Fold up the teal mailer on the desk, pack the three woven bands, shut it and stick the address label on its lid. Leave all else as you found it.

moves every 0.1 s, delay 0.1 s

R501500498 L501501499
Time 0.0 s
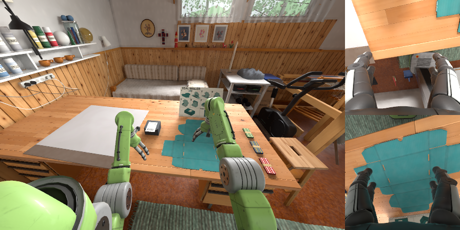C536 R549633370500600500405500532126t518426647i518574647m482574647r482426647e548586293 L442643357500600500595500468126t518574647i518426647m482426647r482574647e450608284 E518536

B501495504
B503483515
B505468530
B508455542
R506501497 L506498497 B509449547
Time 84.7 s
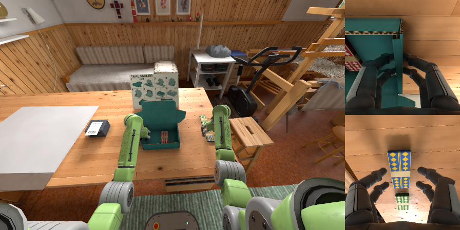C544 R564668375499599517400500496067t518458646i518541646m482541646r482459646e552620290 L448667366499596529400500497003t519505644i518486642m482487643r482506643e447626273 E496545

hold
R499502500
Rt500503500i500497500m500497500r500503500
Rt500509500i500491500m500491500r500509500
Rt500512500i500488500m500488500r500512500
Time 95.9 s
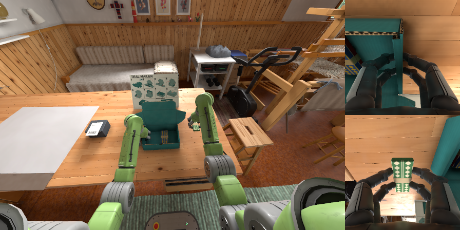C544 R535648376499598521400501494037t518474646i518527646m482523645r482477645e542614293 L448668366499596529400500497003t519505644i518486642m482487643r482506643e447627273 E496545

R446497472
R440499486498501500500
R435501496
R434503501
R436504501
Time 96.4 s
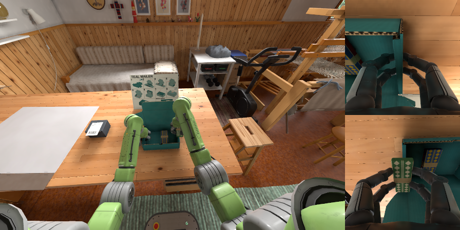C544 R506646366500598519400501495037t518474646i518527646m482523645r482477645e532613286 L448668366499596529400500497003t519505644i518486642m482487643r482506643e447627273 E496545

R445513499
R458524498
R476532498
R491535500e498517498 Le500500500
R499531500
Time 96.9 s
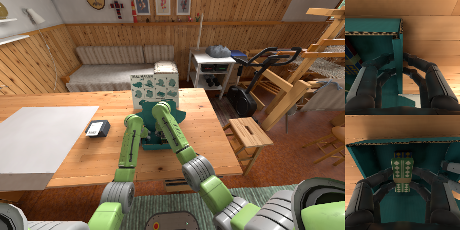C544 R484656366500598518400501495037t518474646i518527646m482523645r482477645e521613289 L448668366499596529400500497003t519505644i518486642m482487643r482506643e447627273 E496545

R501522500t500522491i500467486m500473488r500527488 Lt500482490i500523489m500527487r500473484
R500512500t500510497i500484496m500487496r500513496 Lt500492496i500511496m500513495r500487494
Rt500499500i500500501m500501500r500499500 Lt500501500i500500501m500501500r500499500
Ri500501500 Li500499500m500499500r500501500
Rt500499499i500501499m500502500r500498500 Lt500502500i500499500m500499500r500501500
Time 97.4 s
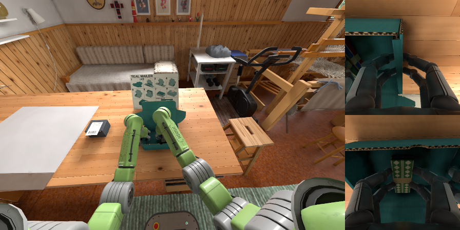C544 R484663366499598519400500495042t518471646i518529647m482523645r482476645e522617288 L448667366499596529400500497006t519506644i518484643m482485644r482507644e447627273 E496545

Rt500500499i500501499m500503500r500497500 Lt500502500i500499500m500499500r500502500
Rt500498500i500502500m500505501r500495501 Lt500504500i500497500m500498500r500504500
Rt500491501i500508500m500516502r500485502 Lt500515501i500487502m500488501r500515501
Rt500485501i500514500m500523502r500478502 Lt500517502i500483503m500482502r500517502
Rt500489500i500510500r500481500 Lt500514502i500487502m500486502r500514502
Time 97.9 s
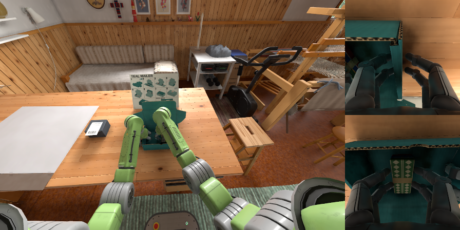C544 R484663365499598519400500495055t518464646i518535646m482533646r482467646e522617287 L448669365499596528400500496025t519517645i518476644m482477645r482516645e447627272 E496545

Rt500496500i500505500m500507500r500493500 Li500495501m500495501r500508501
Rt500501500m500499500r500501500 Lt500503501i500500501m500502501r500504501
R501500499i500499500 Lt500504501i500500501m500502501r500505501
R501484499 L500488499t500509500i500494500m500495500r500509500
R501463499t500501500 L500470499t500509500i500494500m500493500r500509500
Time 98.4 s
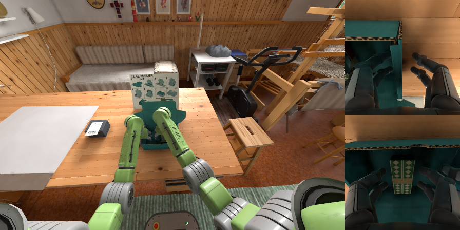C544 R484663365499598519400500495069t518457647i518543646m482543647r482457647e522617287 L448669365499596528400500496045t519529647i518467647m482469647r482529647e448627272 E496545

R510452501500500506500t500507500i500493500m500494500r500506500 L501458499i500496500r500507500
R524454503500500514500t500512500i500488500m500488500r500512500 L501457499i500499500
R534461506498502519500t500512500i500488500m500488500r500512500 L501467499495493493500m500499500
R536466507496504521500t500512500i500488500m500488500r500512500 L500483498489484484500
R532474508492508521500t500512500i500488500m500488500r500512500 L498493498485478478500
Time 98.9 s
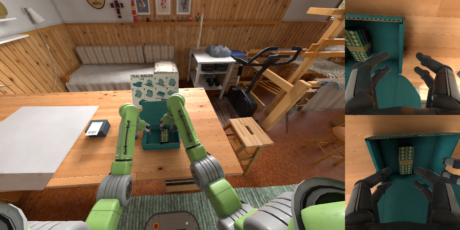C544 R493640367480596519402480497045t518470647i518531647m482532647r482468647e529610288 L448650365504597524401507489058t519537647i518463647m482463647r482537647e447619277 E496545

R526481508487513519500t500512500i500488500m500487500r500513500 L496496498484476477500
R521484508483516518500t500505500i500489500m500488500r500512500 L496495497484476477500
R520485507483516518500t500506500i500495500m500494500r500506500 L496495496485477477500
R521485506483516518500t500502500i500498500 L497495496485477477500
R521485506483516518500t500509497i500490496m500489496r500511496 L498495496485476477500
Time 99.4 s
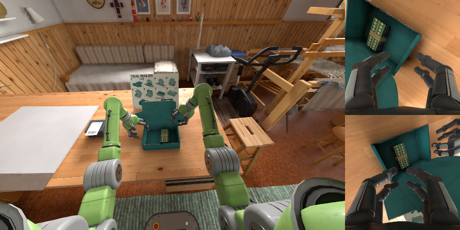C544 R505629371450587505418451529018t518483647i518517647m482517647r482483647e541601293 L448647363538592505424534445058t519537647i518463647m482463647r482537647e439605284 E496545

R521485506483516518500t500501500i500498500m500498500r500502500 L499498497483477478500
R521486506484516517500t500506498i500492497m500491497r500509497 L500501498481479478500e482493513
R521486506484516517500t500498501i500503501m500504501r500496501e520494509 L501503499480481478500e483503514
R520486506483517518500i500502501e520501508 L501504499479481478500
R520486506483516518500i500504502m500505502r500495502e519503506 L502504499479481478500
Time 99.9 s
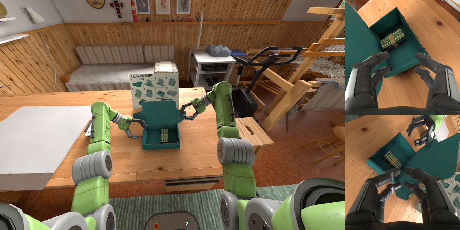C544 R515620374426567500449444565008t518488646i518512645m482511645r482489645e551592298 L448645362570571498467530410058t519537647i518463647m482463647r482537647e430600289 E496545

R520485505484516517500m500502501e518501504 L502503499479481478500
R515491502489511512500e512502502 L502506498481482480500
R507497500495505506500 L502507498484484483500
L501511498490490489500
L500514499496496495500
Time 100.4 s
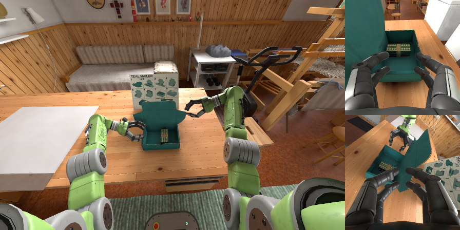C544 R522616377413550504475451583012t518486646i518514646m482515647r482485647e558596299 L450648362590543504504502400058t519537647i518463647m482463647r482537647e423601291 E496545

L500515499
L500515499
L501514498
R499501500
Lr500499500
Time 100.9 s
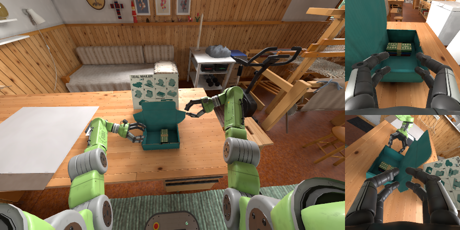C544 R522615377413550504475450583012t518486646i518514646m482515647r482485647e558596301 L449652364591540506506500400058t519537647i518463647m482464646r482538646e422604294 E496545

Lm500498501
L500512497
Lr500497501
Lm500496501
R498502501 Lm500496501
Lm500496501r500497501
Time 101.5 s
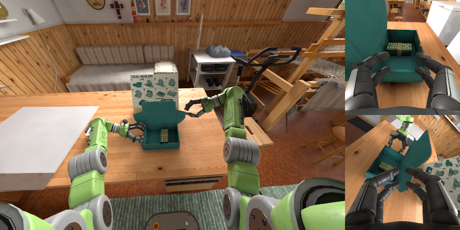C544 R521615378413550504475450583012t518486646i518514646m482515647r482485647e558596301 L449651364591540506506500400058t519537647i518463647m482465646r482538646e422604294 E496545

Lm500495501
hold
Lr500497500
R497501503497501502500
R492499509489504509500e502498511 Lm500494500r500497500
R488496514481506516500e503504518 Le501503498
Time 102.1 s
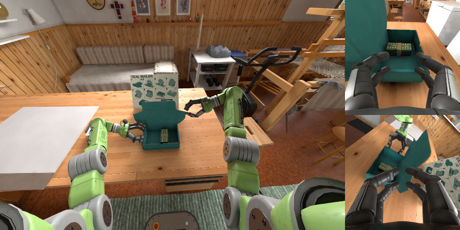C544 R521615379412548503477452585012t518486646i518514646m482515647r482485647e558596302 L449651364591540506506500400058t519537647i518463647m482464647r482538647e422604294 E496545

R487496517477507518500e503507519 Lr500497500e501501499
R487495518477508519500e502507516 Le501500499
R486495517477508519500e500506511
R484496514479507518500e497510507 Lr500496501e501504498
R479498510484506513500e493511502 Lm500493501
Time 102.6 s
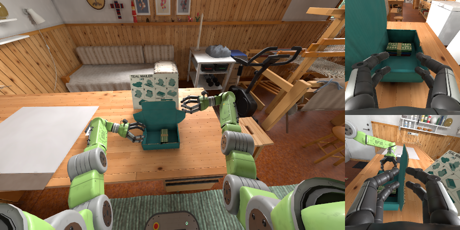C544 R514610387401517502499487599012t518486646i518514646m482515647r482485647e559598310 L449651364591540506506500400058t519537647i518463647m482464646r482538646e422603294 E496545

R474499506490504508500e489509498 Le501502499
R469501502 Lr500496500
R471502498503501501500t500503500i500497500m500496500r500504500 Lm500493501
R482503494517499499500t500504499i500494498m500493498r500507498
R493504491528498499500t501500500i500500501m500499500r500501500
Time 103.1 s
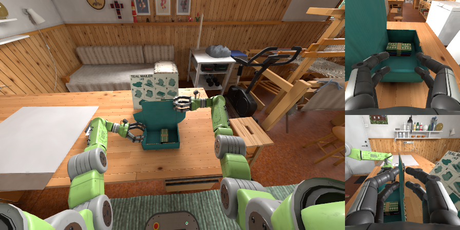C544 R501610388400507505504495600010t518488646i518513646m482513647r482487647e554603309 L449651364591540505506500400058t519537647i518463647m482464646r482537647e422603294 E496545

R498505490534498499500t500502500i500497499m500496499r500504499 Lm500493501
R500506490535498499500t500510496i500484493m500485493r500516493
R500508490536497498500t500519491i500472485m500474486r500528485
R499510491536497498500i500471484r500528484 Lm500493501
R500512493536497498500t500492504i500499501m500509504r500501500
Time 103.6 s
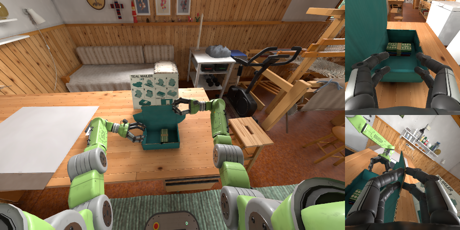C544 R500611382400507505500438578000t518497643i518511646m482503643r482489646e553611304 L449651364591540506506500400058t519537647i518463647m482463646r482537647e422603294 E496545

R500514495535497498500t500489505m500511505 Lm500493501
R500516496535497498500t500489505m500511505
R499516497536497498500t500496502i500495499m500505502
R498516498536498498500t500501500i500490498m500499500r500504500
R498517500536498498500i500486496m500498499r500505499
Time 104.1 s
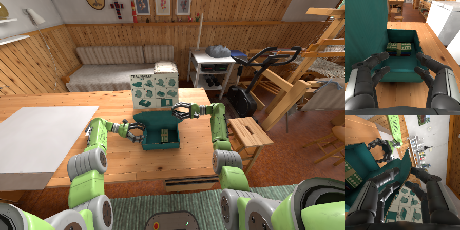C544 R501616379400507505495403524018t519487648i518521650m482513648r482486647e552618301 L449651364591540506506500400058t519537647i518463647m482463647r482537646e422603294 E496545

R498518501536497498500t500502499i500484495m500498499
R498514502527498498500t500497499i500486494m500503499r500500498
R499506502501500499500t500491500i500492495m500509500r500492499
R499497502477502500500t500486500i500500495m500514500r500483499
R500492502466502501500t500487500i500506496m500514500r500481500
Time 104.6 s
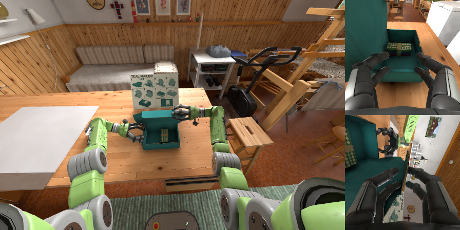C544 R500620379400507505493401491018t519483647i518517647m482516647r482486646e552621300 L450651364591540506506500400058t519537647i518463647m482463647r482537647e422603294 E496545

R500491503464502501500i500506497m500509500r500488501 Lr500497500
R500491505465502501500i500506499r500495501
R501491506466502501500i500505500r500500501
R507492507468502501500i500504502
R516494507471503501500t500496500i500506502m500505500r500497500
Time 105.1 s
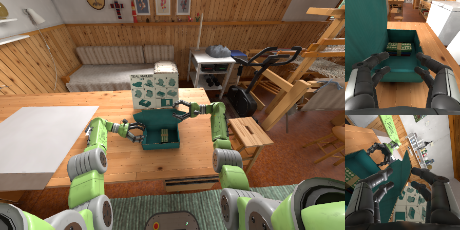C544 R501614380400507505496414551038t519472647i518526644m482527647r482472647e553616301 L449651364591540506506500400058t519537647i518463647m482463647r482537647e422603294 E496545

R525498508475503501500t500491500i500510502m500510500r500491500 Lm500492501
R528503508477503500500
R523513510475505498500
R515521510473507496500m500502500
R511524510472508495500
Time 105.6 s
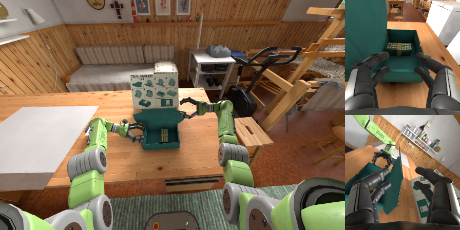C544 R513616384401510508501447585057t519464647i518536647m482537647r482464647e558611304 L449651364591540506506500400058t519537647i518463647m482463647r482537647e422603294 E496545

R508526509473507495500e503492502
R504531504479507495500e501499498
R500535500484507495500e498507492
R498538497487507495500e497512489 Lm500491500
R498537497488507495500e496511490
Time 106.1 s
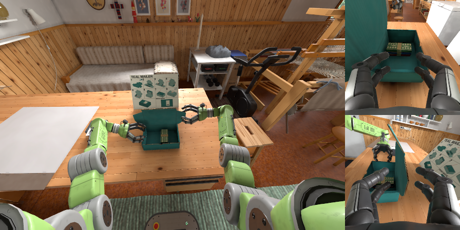C544 R517633386404522514511484598057t519463647i518537647m482537647r482463647e559612304 L449652364591540506506500400058t519537647i518463647m482463647r482537646e422604294 E496545

R498537496488506495500e496510490 Lr500497501
R498532492489506496500e496511487
R499519481493505497500 Lr500497501
R498507471498504499500
R491502467500504500500
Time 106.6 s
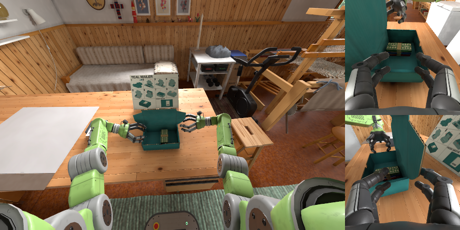C544 R516647380407531519520500598058t519463647i518537647m482537647r482463647e557619296 L449652364591540505506500400058t519537647i518463647m482464646r482538647e422604294 E496545

R482501470500505500500 Le502508497
R473502476500506500500 Lm500491501
R466502483500507500500i500493500 Lr500497500
R462502493500509500500i500492500
R461503502500511501500i500492500
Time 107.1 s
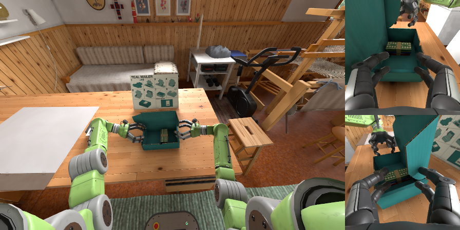C544 R506647368410532531533500594063t519463647i518542646m482537647r482463647e550627275 L449652364591540505506500400058t519537647i518463647m482462646r482536647e422605294 E496545

R463503512500512501500i500491500
R468502520500513500500i500494500
R475502528500511500500 Lm500493501
R485502524501507500500 Lr500499501
R501502501501499500500i500502501
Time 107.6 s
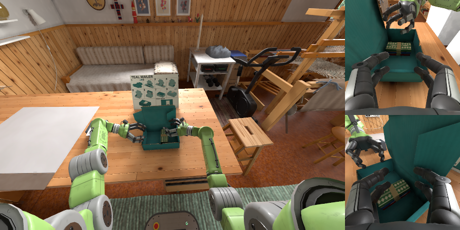C544 R491647377418531549552500586052t519463647i518531646m482537647r482463647e545629269 L449652364591540506506500400058t519537647i518463647m482462647r482536647e422605294 E496545

R517503479500491500500i500503501
R529502474500486500500i500504501 Lr500498500
R535502481500484500500i500505500
R539502491500484500500i500505500
R537502498499487500500
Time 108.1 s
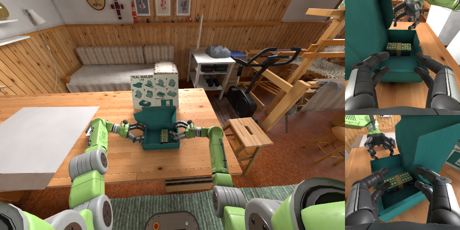C544 R502647367411531534535499594056t519463647i518535647m482537647r482463647e547629270 L449652364591540506506500400058t519537647i518463647m482462647r482536647e422605294 E496545

R522502501499492500500i500501500 Lm500493500
R507502501 Lm500493500r500499500
R500502501500499499500
hold
hold
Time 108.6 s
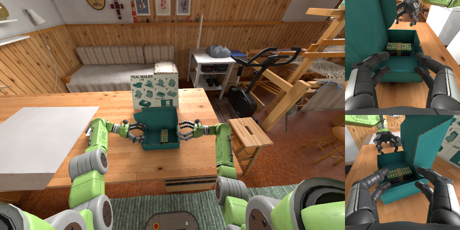C544 R510647367408531525526500596058t519463647i518537647m482537647r482463647e551627276 L449652364591540506506500400058t519537647i518463647m482463646r482537646e422605294 E496545

hold
hold
R499502502
Lm500493501
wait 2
R499503502501493507500t500496500i500503500m500504500r500496500
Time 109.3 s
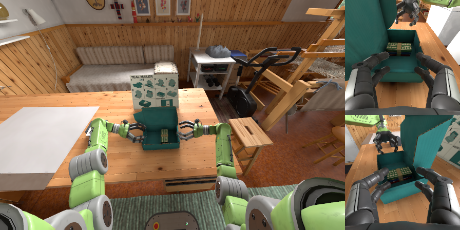C544 R510647367408531525526500597058t519463647i518537647m482537647r482463647e551627276 L449652364591540506506500400058t519537647i518463647m482463646r482537646e422605294 E496545

R499504503501486514500t500493500i500507500m500508500r500493500
R500504504501483518500m500507500r500493500
R500504504501483517500t500496500
R500506503502486514500 Lr500499501
R499508502501490511500 L499510498
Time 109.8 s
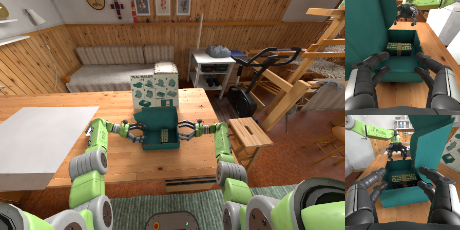C544 R510647367400508504504501600071t519456647i518544647m482544647r482456647e556623293 L449652364591540506506500400058t519537647i518463647m482463647r482537646e422605294 E496545

R498511501500494506500 L499498498e502501496
R499512501e502496511 L496486498500500500500e502502493
R499512500e501500504 L481483502501496499500
R500510498 L464488504501493499500m500503500r500501500
R500511497 L454495505501490498500m500506499r500501499
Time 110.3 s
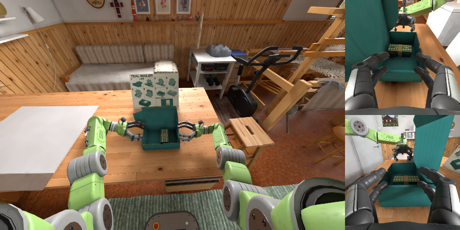C545 R511650366400498494494500600072t519456647i518544647m482544647r482456647e558618302 L447647363591540508508500400058t519537647i518463647m482457647r482536647e422604289 E496545

R500514497500500499500 L453499509501488497500
L465503520501488496500
L482504531501488496500
L502504534501490496500
L517504529501494497500
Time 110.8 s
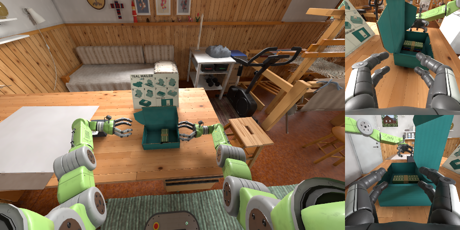C544 R511651368400497495495500600072t519456647i518544647m482544647r482456647e559617306 L428645373590534526528500404058t519537647i518463647m482462646r482537646e412602295 E496545

L528503516501499499500
L531503502501502500500
L523503485500501500500
Rm500502500 L512502472500498500500
L512502468500496500500
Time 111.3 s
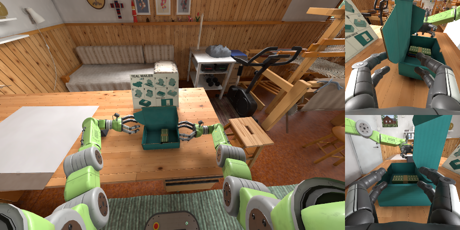C544 R511651368400497495495500600072t519456647i518544647m482543647r482455647e559617306 L438646377591531529531500405058t519537647i518463647m482462646r482537646e417606294 E496545

L520502471500496499500i500502500
R500513496m500502500 L529501479500495499500
Rr500501500 L535502487500493500500i500507500
Rm500502500 L538502496500491500500i500508500
L538502505500489499500i500508500
